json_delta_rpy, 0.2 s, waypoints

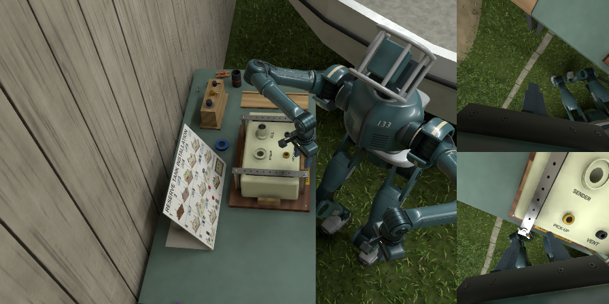R 333 -120 223, 0 0 -100, -22 -98 0, 55. L 491 331 291, -1 0 -100, -51 -86 0, 0. Base. Camera 1183 525 1593, -39 -50 -78, -73 68 -8

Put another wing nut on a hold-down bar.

{"right": {"position": {"x": -10.4, "y": -39.9, "z": 7.0}, "rotation": {"roll": 0.3, "pitch": 1.1, "yaw": -8.5}, "grip": 0.52}, "left": {"position": {"x": 0.1, "y": 0.0, "z": 0.0}}, "base": {"forward": -0.2, "left": -0.1, "turn_left": 0.0}}
